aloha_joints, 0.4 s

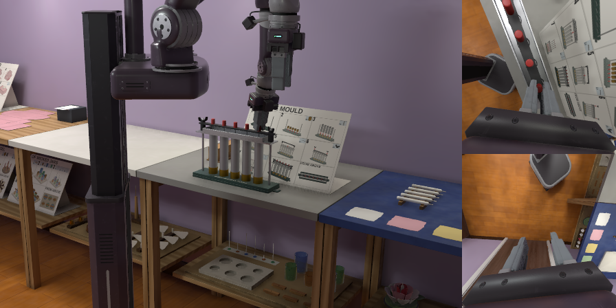R joints 40 24 -17 135 0 38 -15, 300 -389 469, 0 0 -100, 42 91 0, 47. L joints 2 39 39 101 -69 17 -4, 345 258 226, -9 26 -96, 94 34 1, 12. Torso joints 962. Base. Camera 66 -1661 649, 9 96 -26, 100 -9 1
[0.038, 0.675, 0.675, 1.765, -1.197, 0.289, -0.065, 0.13, 0.697, 0.415, -0.295, 2.355, 0.001, 0.671, -0.264, 0.50, 0.962, 0.000, 0.000, 0.000]

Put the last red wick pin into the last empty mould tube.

[0.037, 0.674, 0.684, 1.760, -1.204, 0.289, -0.057, 0.28, 0.697, 0.415, -0.295, 2.355, 0.001, 0.672, -0.265, 0.50, 0.962, 0.000, 0.000, 0.000]
